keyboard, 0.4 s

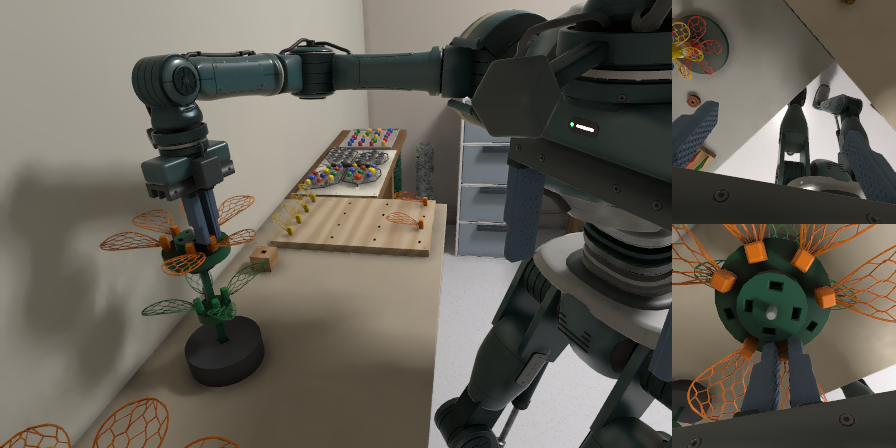R -209 279 540, 3 100 -4, 55 2 84, 10. L 141 174 220, 0 100 0, -29 0 96, 110. Base. Camera 518, -4 46 89, 100 9 0

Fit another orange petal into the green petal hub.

R> f1 z15
